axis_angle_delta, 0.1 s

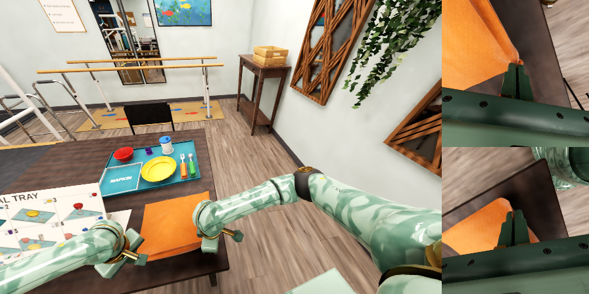R 327 -58 69, 5 -1 -100, -93 37 -5, 2. L 357 208 67, 7 0 -100, -67 74 -5, 2. Base. Head -18 40. Camera 134 -26 677, 73 -24 -64, -31 -95 0

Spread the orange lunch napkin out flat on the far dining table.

right position: -3.4 0.4 -3.2; rotation: 0.12 0.99 0.00 2.6; gripper: 0.0
left position: -3.2 0.3 -3.1; rotation: 0.12 0.99 0.00 2.6; gripper: 0.5
base: 0.0 0.0 0.0
